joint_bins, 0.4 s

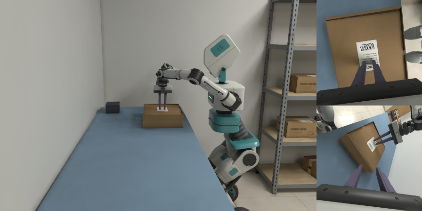R joints 106 66 -83 83 -45 79 -113, 519 -252 197, 23 76 -61, 60 38 70, 51. L joints 126 11 -116 73 -47 81 -37, 501 27 111, 1 -11 -99, -100 -2 0, 23. Torso joints 196. Base. Camera 568 2005 611, -2 -97 -24, -100 2 0

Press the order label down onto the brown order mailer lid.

128 128 128 128 128 128 128 102 124 112 132 114 129 129 132 46 128 128 128 128
